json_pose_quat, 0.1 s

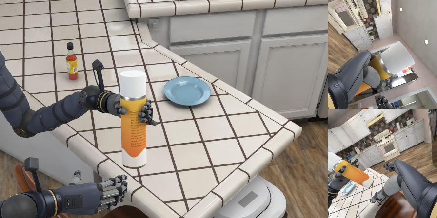R 610 113 293, -24 89 -39, 94 31 12, 96, tips 15 -12 123, 21 106 124, 4 106 125, -13 107 122, -28 104 102. L 586 293 369, 63 -67 38, -74 -68 3, 32, tips 15 -15 123, 20 -66 124, 4 -58 124, -12 -63 121, -27 -98 106. Camera 1185 -531 1226, -41 65 -64, 83 55 3
{"right": {"position": [0.610, 0.113, 0.293], "rotation": [0.416, -0.463, -0.694, -0.363], "gripper": 0.096, "thumb": [0.015, -0.012, 0.123], "index": [0.021, 0.106, 0.124], "middle": [0.004, 0.106, 0.125], "ring": [-0.013, 0.107, 0.122], "little": [-0.028, 0.104, 0.102]}, "left": {"position": [0.586, 0.293, 0.369], "rotation": [0.343, 0.514, -0.210, 0.758], "gripper": 0.032, "thumb": [0.015, -0.015, 0.123], "index": [0.020, -0.066, 0.124], "middle": [0.004, -0.058, 0.124], "ring": [-0.012, -0.063, 0.121], "little": [-0.027, -0.098, 0.106]}}

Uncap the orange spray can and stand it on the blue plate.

{"right": {"position": [0.609, 0.113, 0.293]}, "left": {"position": [0.584, 0.265, 0.360], "rotation": [0.366, 0.503, -0.225, 0.750], "gripper": 0.017, "thumb": [0.018, -0.040, 0.119], "index": [0.020, -0.052, 0.120], "middle": [0.004, -0.051, 0.122], "ring": [-0.011, -0.059, 0.120], "little": [-0.027, -0.099, 0.105]}}
